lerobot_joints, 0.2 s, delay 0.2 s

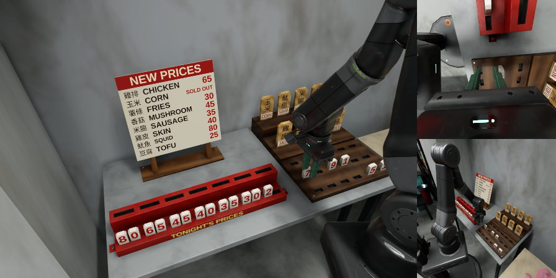R joints -38 26 122 1 32 -74, 330 132 73, -1 0 -100, 93 36 -1, 28. Torso joints 490. Base. Camera -294 399 685, 79 5 -61, 3 -100 -5
{"j1.pos": -38.1, "j2.pos": 26.3, "j3.pos": 121.5, "j4.pos": 0.8, "j5.pos": 32.4, "j6.pos": -73.5, "grip.pos": 26, "t1.pos": 490.4, "forward.pos": 0.0, "left.pos": 0.0, "turn_left.pos": 0.0}

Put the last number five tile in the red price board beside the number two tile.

{"j1.pos": -17.9, "j2.pos": 26.9, "j3.pos": 122.0, "j4.pos": -0.1, "j5.pos": 31.4, "j6.pos": -93.0, "grip.pos": 26, "t1.pos": 490.3, "forward.pos": -0.2, "left.pos": 0.0, "turn_left.pos": 0.0}
